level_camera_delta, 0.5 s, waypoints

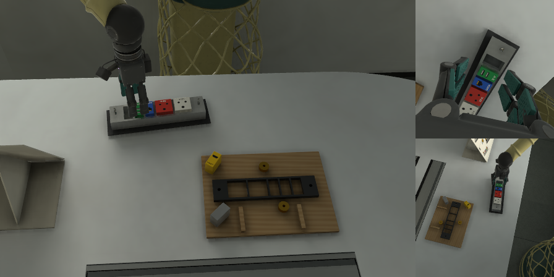R -169 877 797, -1 100 -6, -34 5 94, 69. Base. Camera 969, 2 79 61, 100 -2 0

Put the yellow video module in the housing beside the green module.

R571468445468409517500 B500500500
